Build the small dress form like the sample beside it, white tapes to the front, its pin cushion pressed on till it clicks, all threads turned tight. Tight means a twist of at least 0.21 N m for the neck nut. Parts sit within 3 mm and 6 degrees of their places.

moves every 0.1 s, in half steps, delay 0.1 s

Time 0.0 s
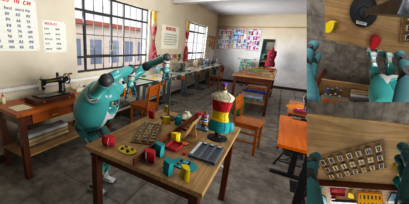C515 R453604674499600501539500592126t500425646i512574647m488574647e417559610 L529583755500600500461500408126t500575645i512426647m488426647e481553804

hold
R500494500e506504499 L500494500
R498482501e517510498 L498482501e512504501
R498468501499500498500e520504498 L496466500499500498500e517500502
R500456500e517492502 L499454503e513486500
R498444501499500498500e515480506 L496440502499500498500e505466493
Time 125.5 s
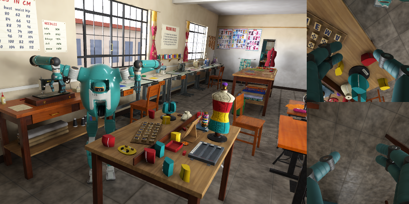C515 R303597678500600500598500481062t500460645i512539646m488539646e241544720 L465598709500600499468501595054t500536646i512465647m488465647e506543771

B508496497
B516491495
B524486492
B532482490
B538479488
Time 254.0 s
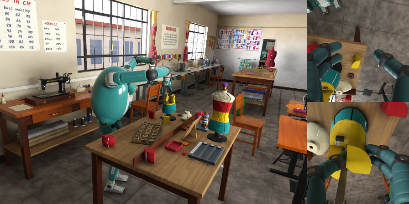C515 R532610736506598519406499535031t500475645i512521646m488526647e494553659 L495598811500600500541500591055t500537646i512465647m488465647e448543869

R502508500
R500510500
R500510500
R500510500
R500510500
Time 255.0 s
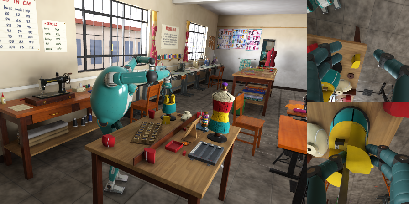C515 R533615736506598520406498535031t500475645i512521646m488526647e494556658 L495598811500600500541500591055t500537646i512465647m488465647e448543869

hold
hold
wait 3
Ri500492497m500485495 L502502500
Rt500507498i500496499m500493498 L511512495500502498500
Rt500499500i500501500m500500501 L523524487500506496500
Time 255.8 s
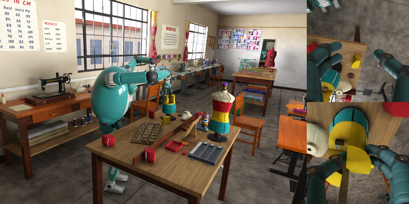C515 R533615736506598520406498535031t500475645i512521646m488526646e494556658 L496598811500600500542500591055t500537646i512465647m488465647e448543869

Rt500498500i500502500m500502500 L540540481501508494500
Rt500497500i500503500m500503500 L554554476501510492500
Rt500497500i500504500m500503500 L563566468501514492500
R500496500t500494500i500508500m500506500 L568572466501516490500
R498480496 L572576463501516488500
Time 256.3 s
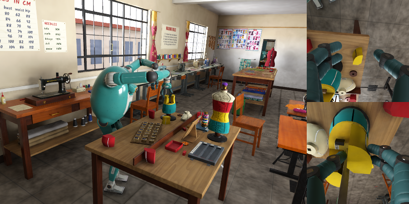C515 R533615736506598520406498535039t500471645i512525646m488530647e494556658 L509612804506600500550497586055t500537646i512465647m488465647e461548866

R492464487m500502500 L572574463501514488500
R482462468498506500500t500490500i500511501m500509500 L572574463501514488500
R467470445496512500500t500489500i500512501m500510500 L570574466501516488500e555540469
R451478423496520502500 L565568468499514488500
R441484406494524503500t500495500i500506500 L557556473499512488500
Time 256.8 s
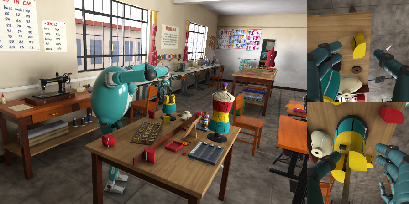C515 R528607727507598518409499541063t500459646i512539647m488540647e492552652 L529633795516599499562491578055t500537646i512465647m488465647e479560858

R436492399495526505500e447476408 L540544481499508492500
R434490397495528505500 L529528487499506494500
R434488397493528505500 L513514494
R431488395493526505500 L504504498
R433490395495526507500
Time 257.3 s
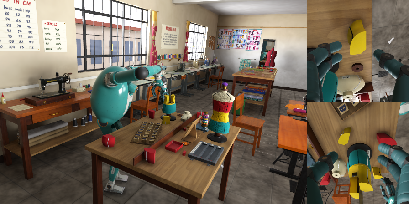C515 R510603699508599511422500563070t500456646i512543647m488543647e476546627 L537641791521598497566488574055t500537646i512465647m488465647e486566853

R433490395495528507500
R434490397495528507500e400484435
R434490397495526507500
R436488397495526507500
R436488397495526507500
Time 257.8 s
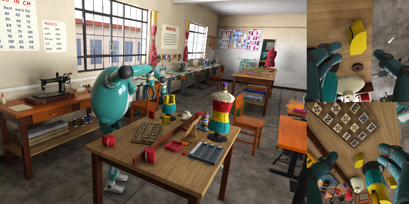C515 R492601671505600505440499580070t500456646i512543647m488543647e450543608 L537641791521598497566488575055t500537646i512465647m488465647e486566853

R438490405495526507500
R446492416495522507500
R458494434497516506500
R473496457498510504500
R487498477498506502500
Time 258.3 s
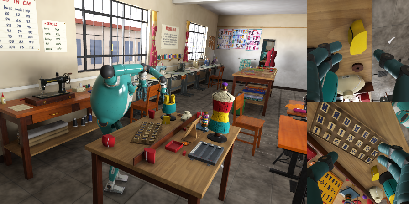C515 R477598649501600501457499590070t500456646i512543647m488543647e421543600 L537641791521598497566488575055t500537646i512465647m488465647e486566853

hold
hold
hold
hold
L504516502
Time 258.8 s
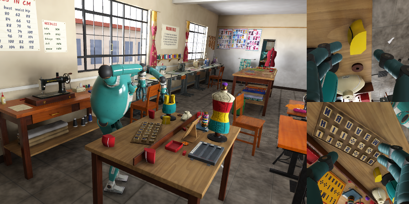C515 R476598647500600500459500591070t500456646i512543647m488543647e418543600 L537641791521598497566488575055t500537646i512465647m488465647e486566853

L506534503
L508544503
L510542501
L508538499
L508532499
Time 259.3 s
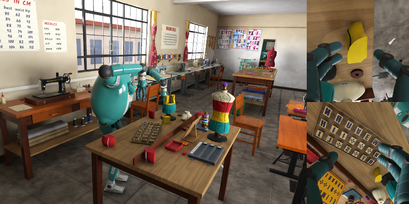C515 R476598647500600500459500591070t500456646i512543647m488543647e418543600 L539650791521598498566488575055t500537646i512465647m488465647e487571852

L504520500
hold
hold
Lt500496500i500504500m500504500
Lt500488500i500512500m500512500
Lt500488500i500512500m500512500
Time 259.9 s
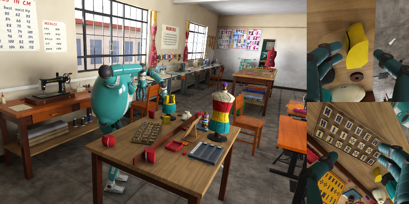C515 R476598647500600500459500591070t500456646i512543647m488543647e418543600 L539654791521598497566488575051t500535646i512466647m488466647e488573851

Lt500488500i500513500m500512500
Lt500498499i500502499m500502499
Lt500494497i500503498m500505498
Lt500488495i500506497m500510496
Lt500485495i500509497m500513496
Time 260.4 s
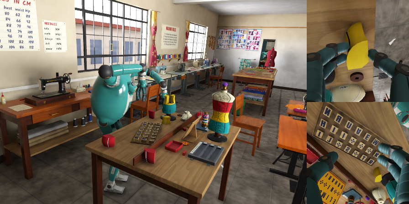C515 R476598647500600500459500591070t500456646i512543647m488543647e418543600 L539654791521598497566488575031t500524645i512478646m488474646e488573851

hold
Lt500486496i500509498m500514496
L500498498m500515496
L500486498
L500472500
